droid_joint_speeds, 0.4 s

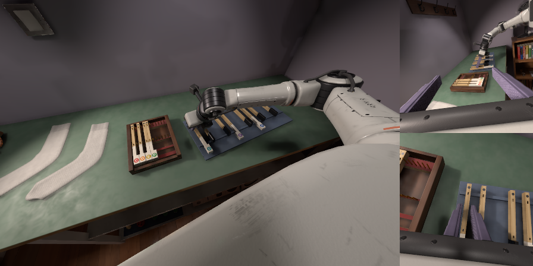R joints 75 52 -89 117 -131 73 71, 520 -207 47, 50 0 -87, 0 -100 0, 21. L joints 5 51 26 92 -49 92 -72, 420 336 261, 30 -95 -12, -95 -28 -13, 128. Torso joints 333. Base. Head -27 50. Camera 139 -35 498, 57 -29 -77, -45 -89 0

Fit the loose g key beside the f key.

[-0.02, -0.01, -0.01, -0.02, -0.03, -0.02, 0.00, 1.00, 0.00, 0.00, 0.00, 0.00, 0.00, 0.00, 0.00, 0.00, 0.000, 0.000, 0.000, 0.000, 0.00, 0.00]
